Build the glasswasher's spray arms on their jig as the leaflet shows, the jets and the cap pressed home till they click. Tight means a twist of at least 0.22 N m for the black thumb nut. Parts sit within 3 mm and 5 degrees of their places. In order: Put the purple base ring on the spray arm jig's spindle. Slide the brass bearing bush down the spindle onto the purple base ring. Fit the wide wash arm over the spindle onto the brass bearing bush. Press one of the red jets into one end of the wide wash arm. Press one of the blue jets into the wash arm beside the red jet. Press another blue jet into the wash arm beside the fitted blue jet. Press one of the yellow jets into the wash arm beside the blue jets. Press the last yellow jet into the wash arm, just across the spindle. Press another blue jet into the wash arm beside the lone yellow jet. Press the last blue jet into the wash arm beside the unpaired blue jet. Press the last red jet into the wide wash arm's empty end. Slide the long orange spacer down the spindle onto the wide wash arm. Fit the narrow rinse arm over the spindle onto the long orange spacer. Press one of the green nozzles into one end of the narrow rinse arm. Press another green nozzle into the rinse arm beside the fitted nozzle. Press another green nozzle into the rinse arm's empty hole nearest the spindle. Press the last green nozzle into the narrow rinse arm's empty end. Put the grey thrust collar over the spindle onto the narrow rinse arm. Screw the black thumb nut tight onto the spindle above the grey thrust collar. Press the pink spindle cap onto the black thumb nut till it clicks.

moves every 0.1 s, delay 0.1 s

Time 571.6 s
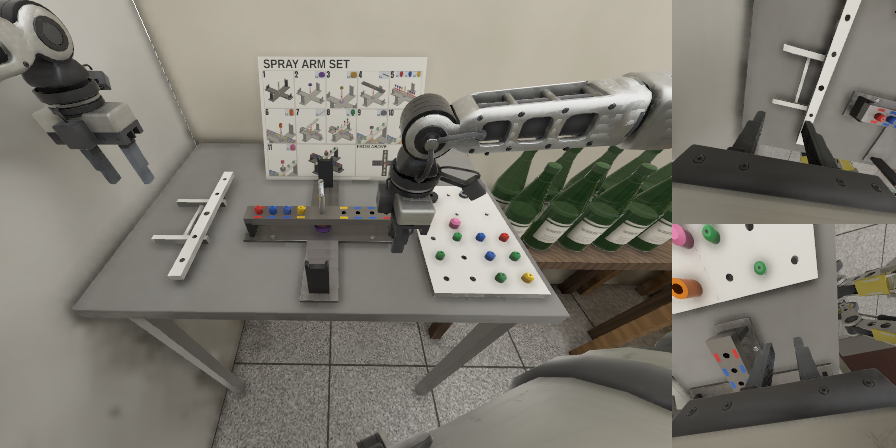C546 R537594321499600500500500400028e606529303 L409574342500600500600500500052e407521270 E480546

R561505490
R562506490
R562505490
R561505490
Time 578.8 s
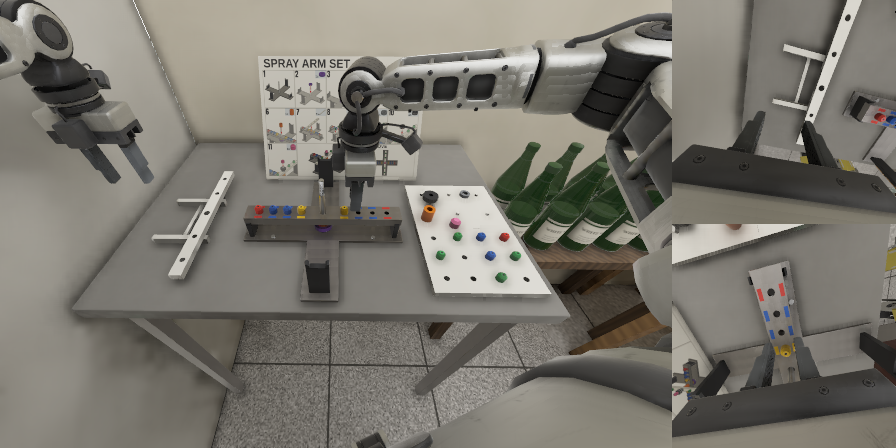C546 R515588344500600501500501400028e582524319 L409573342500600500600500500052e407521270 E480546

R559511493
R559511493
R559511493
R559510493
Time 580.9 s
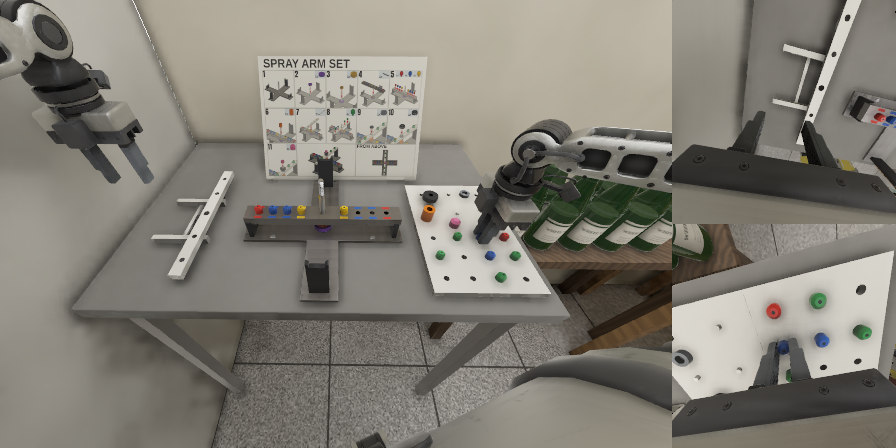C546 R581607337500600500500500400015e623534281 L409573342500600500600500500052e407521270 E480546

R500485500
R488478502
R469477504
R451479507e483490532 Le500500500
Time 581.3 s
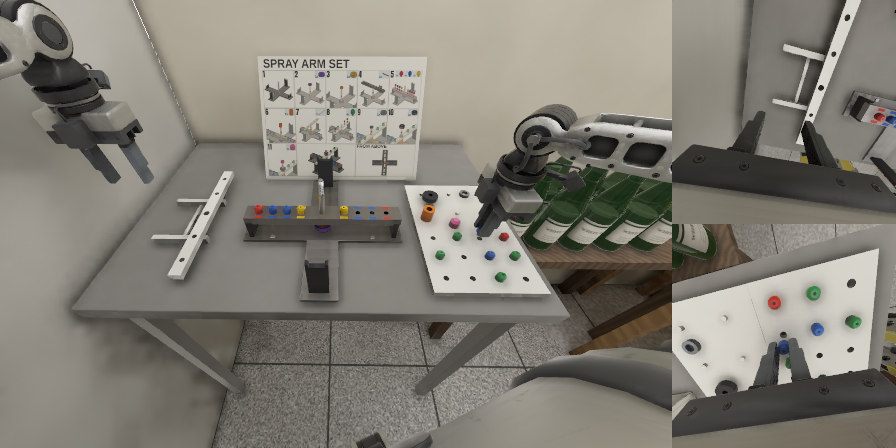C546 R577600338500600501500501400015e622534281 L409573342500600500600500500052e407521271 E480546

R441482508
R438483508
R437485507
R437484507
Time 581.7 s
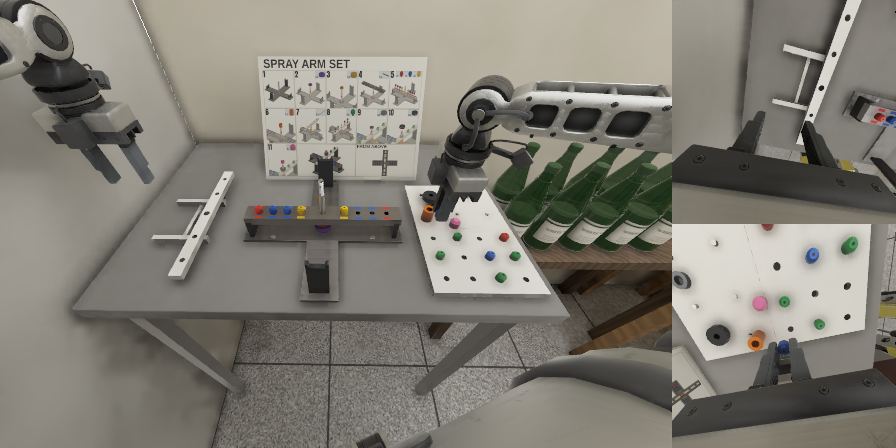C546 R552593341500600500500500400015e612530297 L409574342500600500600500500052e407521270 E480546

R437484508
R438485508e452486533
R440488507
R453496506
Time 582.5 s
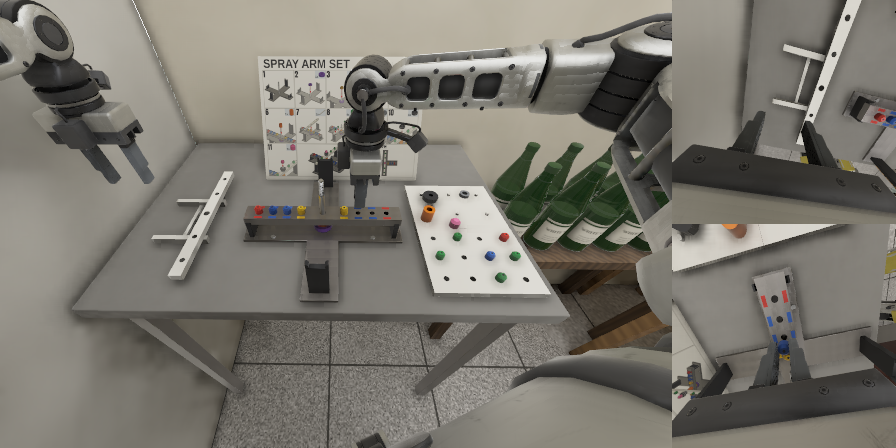C546 R514589345500600500500500400015e581524319 L409574342500600500600500500052e407521270 E480546

hold
hold
R501505499
R501510499
R501511499
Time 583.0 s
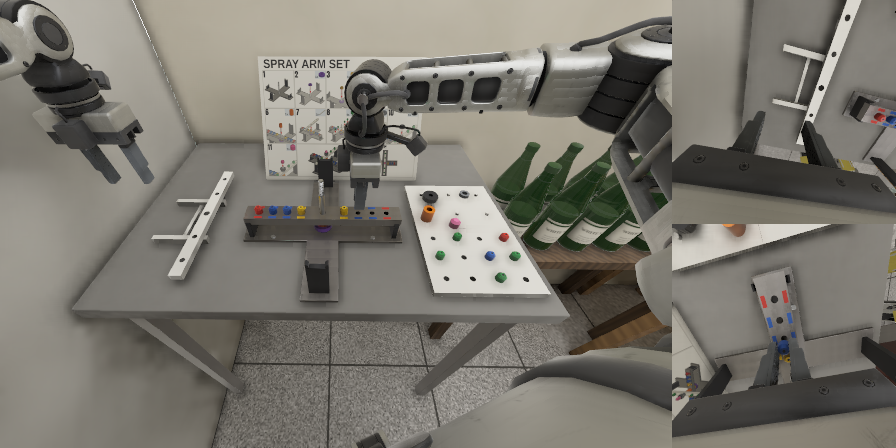C546 R515591345500600500500500400015e581525319 L409574342500600500600500500052e407521270 E480546

R500510500
R500509500
R500508500
R500505500
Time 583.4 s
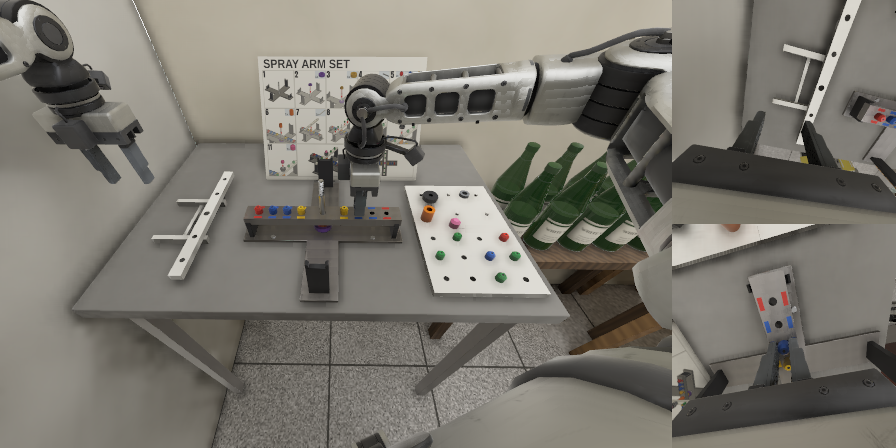C546 R515595345500600500500500400015e581527319 L409574342500600500600500500052e407521270 E480546

hold
hold
R500508500
R500513500
R500514500
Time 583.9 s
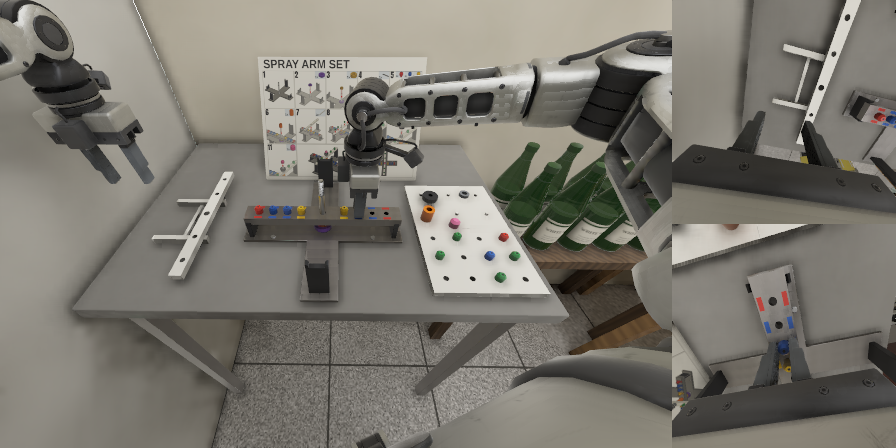C546 R515596345500600501500501400015e581528320 L409573342500600500600500500052e407521271 E480546

hold
R501508500
R501502500
R501501500
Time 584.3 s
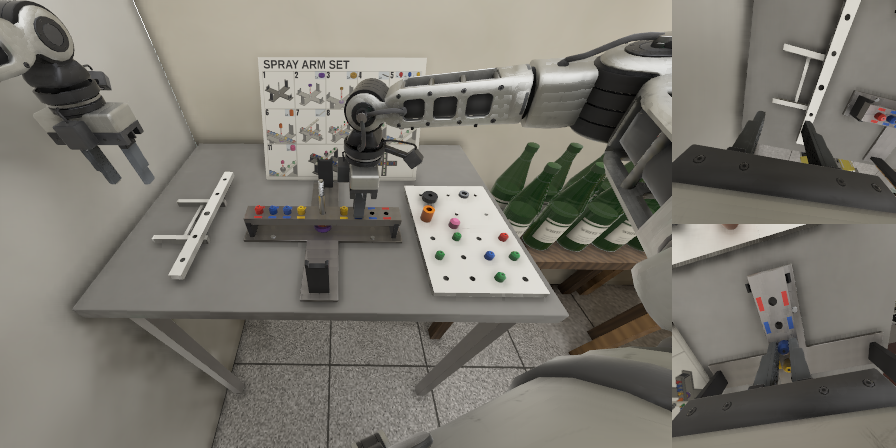C546 R515596345500600501500501400015e581528320 L409574342500600500600500500052e407521271 E480546

hold
hold
hold
R500501500500500500513
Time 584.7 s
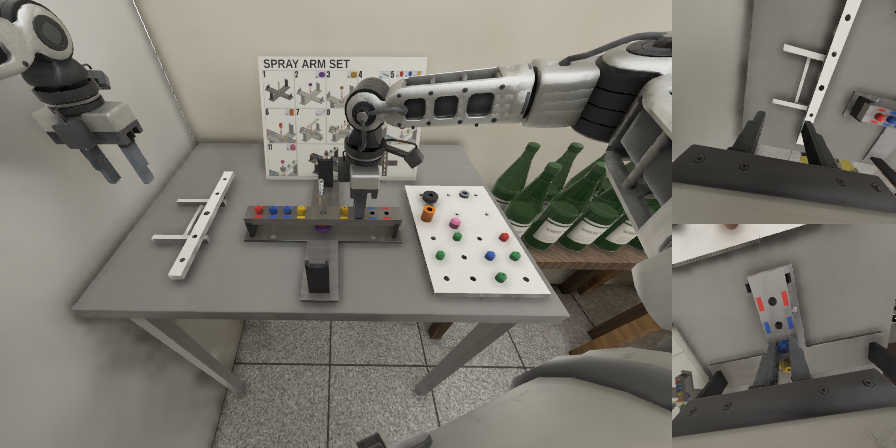C546 R515596345500600501500501400015e581528319 L409573342500600500600500500052e407521270 E480546

hold
R500500500
hold
R500498500
R500489500
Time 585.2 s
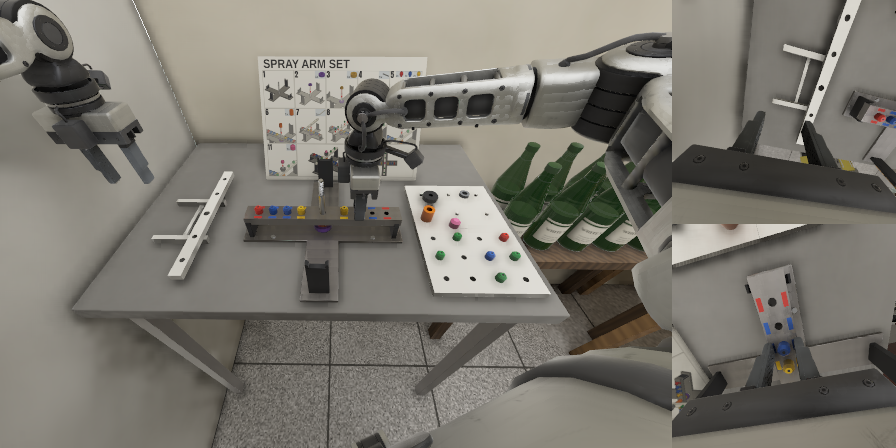C546 R515596345500600501500501400028e581528319 L409573342500600500600500500052e407521270 E480546

R503480499
R520481493
R540488487e537494481
R554499484e548499472
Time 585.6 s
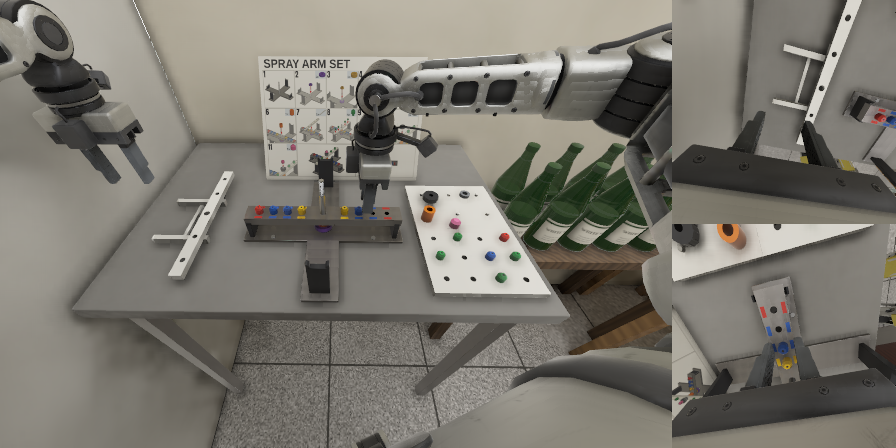C546 R523589342500600501500501400028e590525315 L409574342500600500600500500052e407521270 E480546

R560507482
R561511481
R561512480
R561512480499500499500
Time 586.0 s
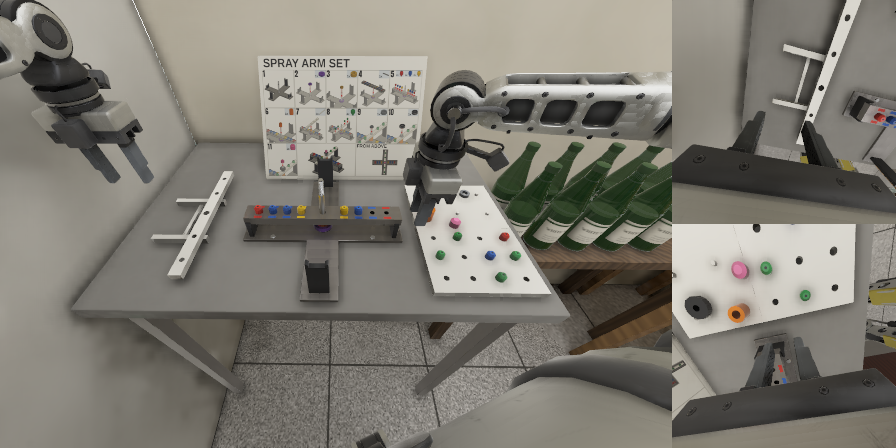C546 R546591335499600501500501400028e607527303 L409573342500600500600500500052e407521270 E480546

R561512481
R560512482
R556512483
R540517487
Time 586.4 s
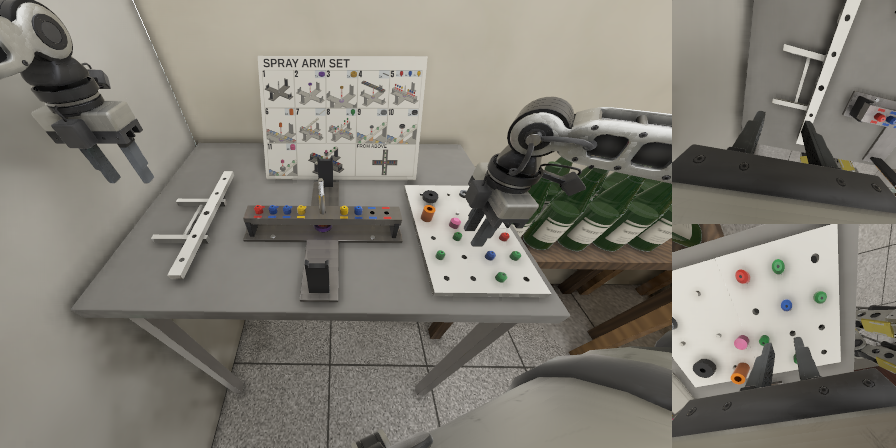C546 R572597327499600500500500400028e623534280 L409573342500600500600500500052e407521270 E480546

R522522493
R508521498
R503517500
R500510500
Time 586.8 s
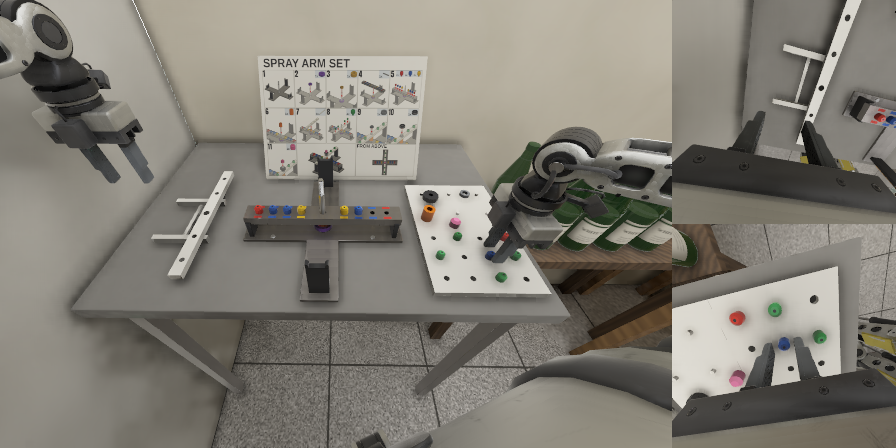C546 R581605325500600500500500400028e626536270 L409573342500600500600500500052e407521270 E480546

hold
hold
hold
R500500500500500500472
hold
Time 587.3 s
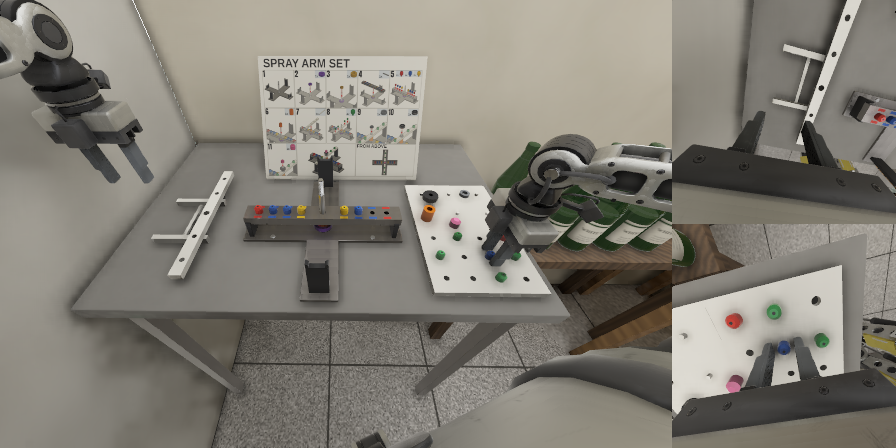C546 R581607325500600500500500400019e626536271 L409573342500600500600500500052e407521270 E480546

hold
hold
R500495500
R500487500
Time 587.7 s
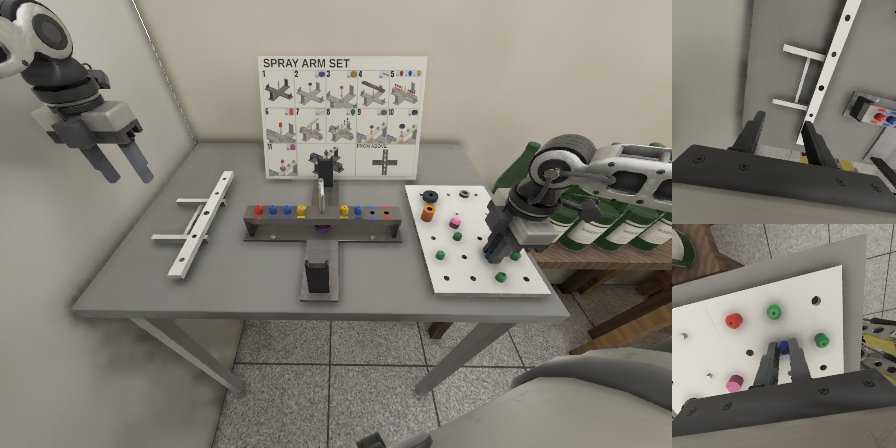C546 R581607325500600500500500400015e626536271 L409573342500600500600500500052e407521270 E480546

R490480504
R474477509
R458478515
R448481518
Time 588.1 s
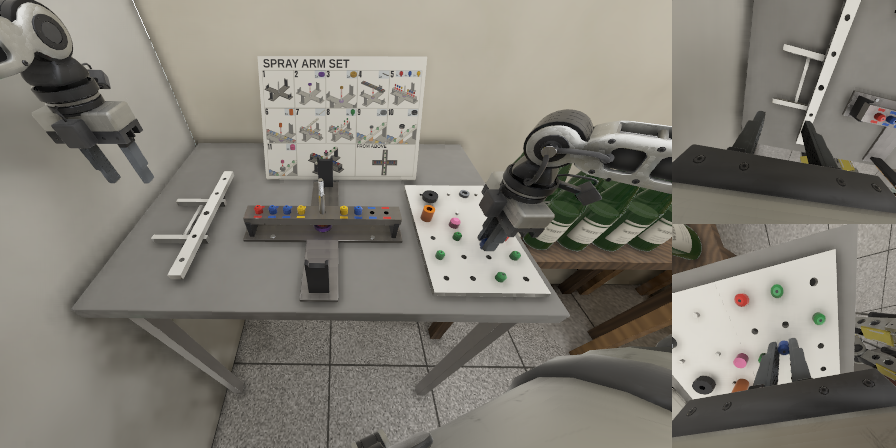C546 R573598327500600500500500400015e625535274 L409573342500600500600500500052e407521270 E480546

R444483520e471485551
R443483520e465482551
R443483521e461482547
R443484520
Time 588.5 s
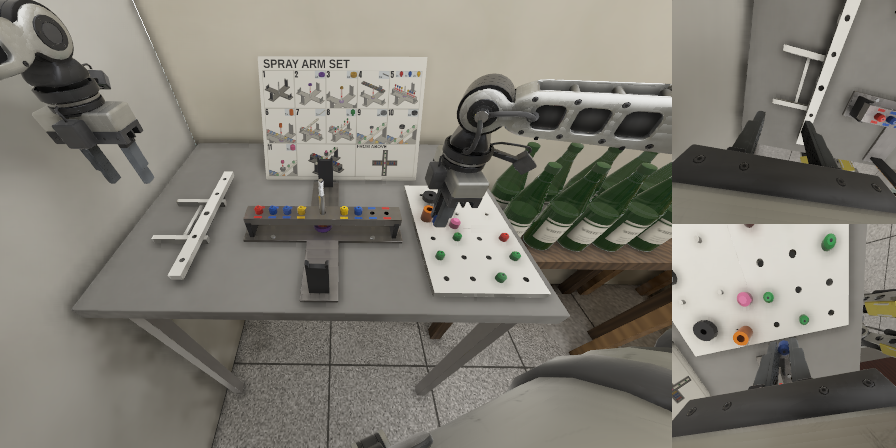C546 R549590336500600500500500400015e613529296 L409573342500600500600500500052e407521270 E480546

R445485519
R447488518
R459497514
R477510508
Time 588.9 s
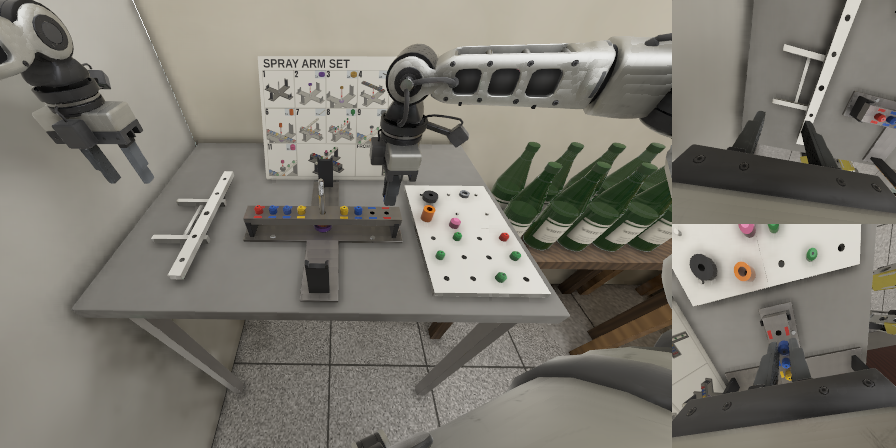C546 R526585343500600500500500400015e594524313 L409573342500600500600500500052e407521270 E480546

R493514503
R499508501
R500502500
hold
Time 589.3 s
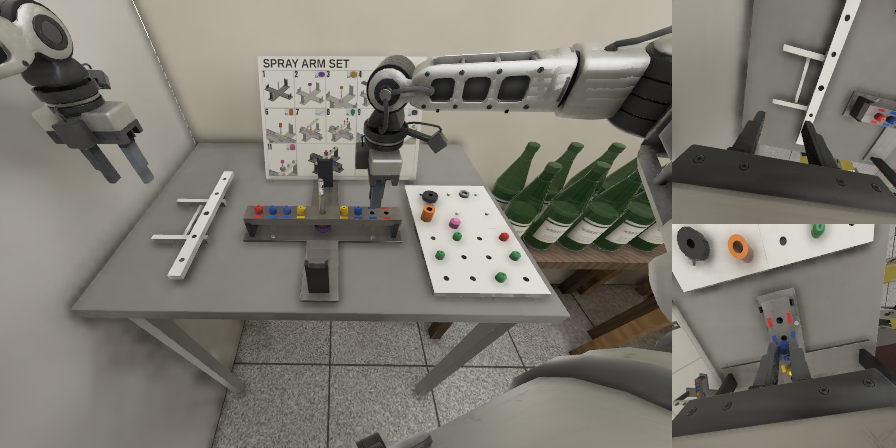C546 R522589345500600500500500400015e588525316 L409573342500600500600500500052e407521270 E480546

hold
R501506500
R500510500
R500511500
R500510501
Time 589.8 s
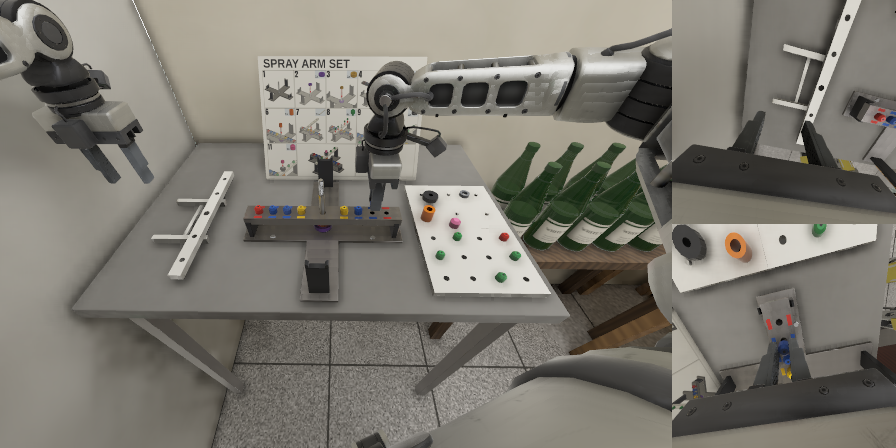C546 R523591345500600500500500400015e588526316 L409573342500600500600500500052e407521270 E480546

R500510500
R500508500
R500504500
hold
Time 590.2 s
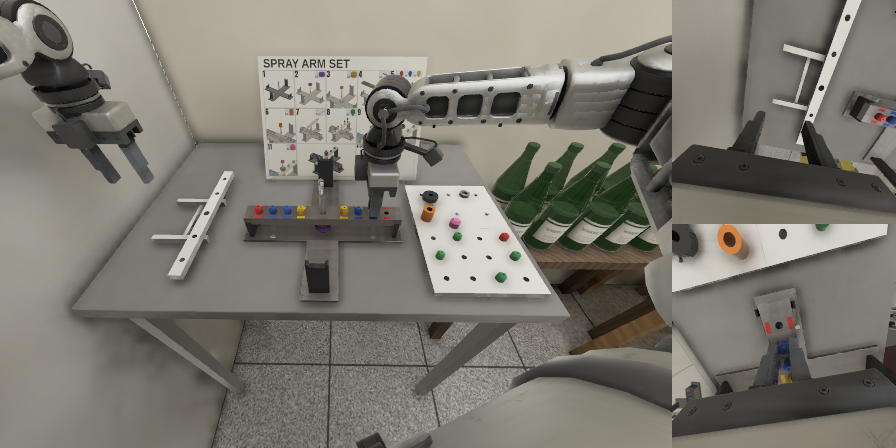C546 R522595345500600500500500400015e588527316 L409573342500600500600500500052e407521270 E480546

R500501500
hold
R500502500
R500508500
R500513500e496501502
R500514500
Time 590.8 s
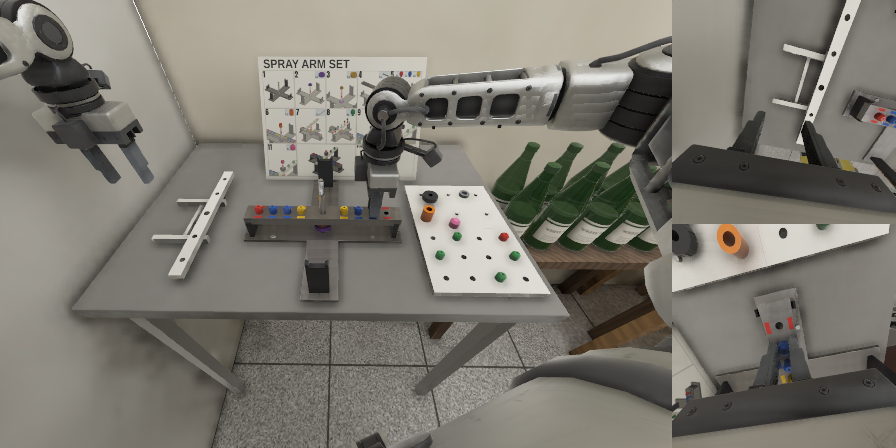C546 R522595345500600501500501400015e588528317 L409573342500600500600500500052e407521271 E480546

hold
R501508500
R501502500
R501501500
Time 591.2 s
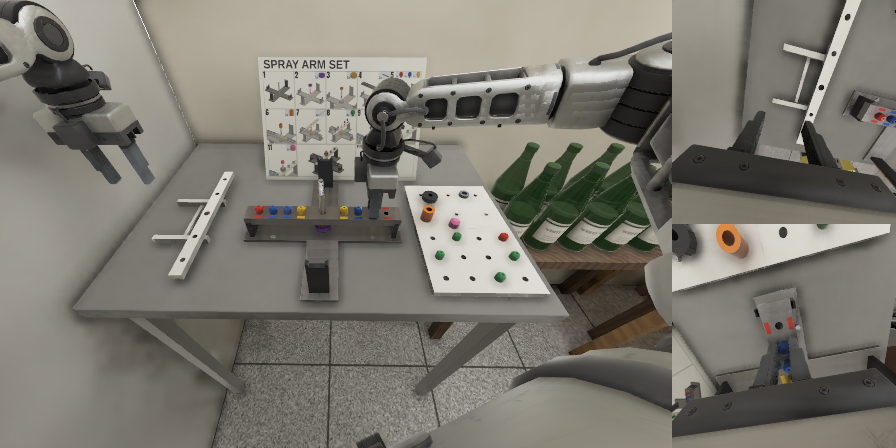C546 R522595345500600500500500400015e587527317 L409574342500600500600500500052e407521271 E480546

hold
hold
hold
R500509500
R500515500
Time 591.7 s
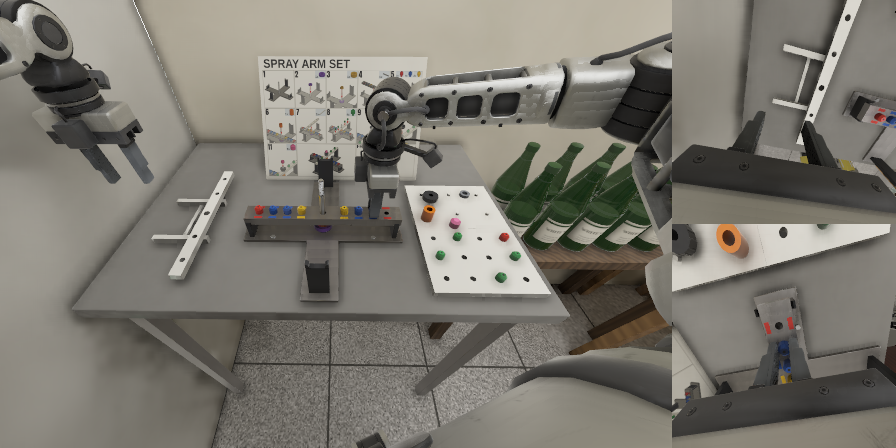C546 R522595345500600500500500400015e588527317 L409573342500600500600500500052e407521270 E480546

R501517500
R501516500
R501508500
R501501500
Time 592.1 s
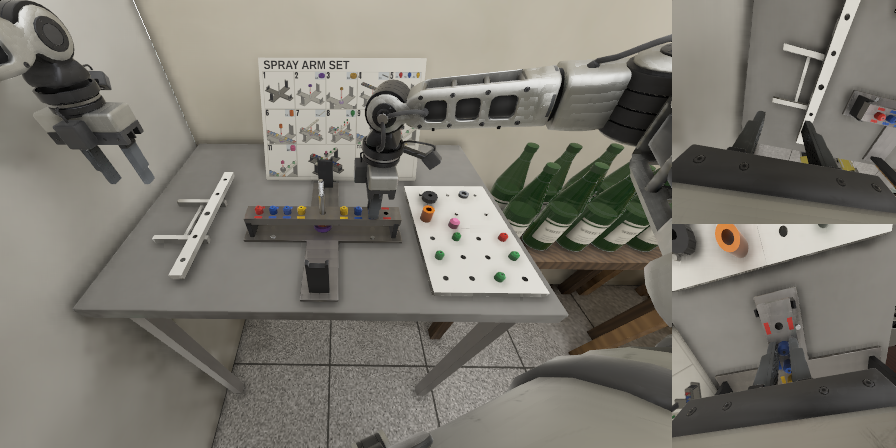C546 R522596346500600501500501400015e587527317 L409574343500600500600500500052e407521271 E480546

R501500500
hold
hold
hold
